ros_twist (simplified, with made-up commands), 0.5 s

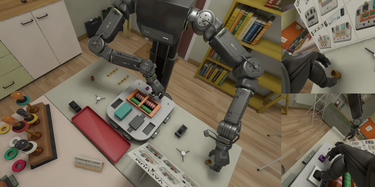R 315 126 87, 0 -1 -100, 20 98 -1, 40, tips 14 14 105, 20 66 105, 5 66 105, -8 34 56, -18 33 50. L 536 530 53, 0 0 -100, -92 -40 0, 40, tips 12 -13 104, 20 -66 106, 5 -66 106, -8 -33 56, -18 -33 50. Base. Camera 833 251 813, -52 -24 -82, -47 88 4

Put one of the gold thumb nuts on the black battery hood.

right_twist: {linear: {x: -0.002, y: 0.000, z: 0.009}, angular: {x: 0.00, y: 0.00, z: 0.00}}
right_gripper: {position: 0.040}
right_thumb: {thumb_x: 0.000, thumb_y: 0.000, thumb_z: 0.000}
right_index: {index_x: 0.000, index_y: 0.000, index_z: 0.000}
right_middle: {middle_x: 0.000, middle_y: 0.000, middle_z: 0.000}
right_ring: {ring_x: 0.000, ring_y: 0.000, ring_z: 0.000}
right_little: {little_x: 0.000, little_y: 0.000, little_z: 0.000}
left_twist: {linear: {x: -0.002, y: 0.000, z: 0.002}, angular: {x: 0.00, y: 0.00, z: 0.00}}
left_gripper: {position: 0.040}
left_thumb: {thumb_x: 0.000, thumb_y: 0.000, thumb_z: 0.000}
left_index: {index_x: 0.000, index_y: 0.000, index_z: 0.000}
left_middle: {middle_x: 0.000, middle_y: 0.000, middle_z: 0.000}
left_ring: {ring_x: 0.000, ring_y: 0.000, ring_z: 0.000}
left_little: {little_x: 0.000, little_y: 0.000, little_z: 0.000}
cmd_vel: {linear: {x: 0.000, y: 0.000}, angular: {z: 0.000}}
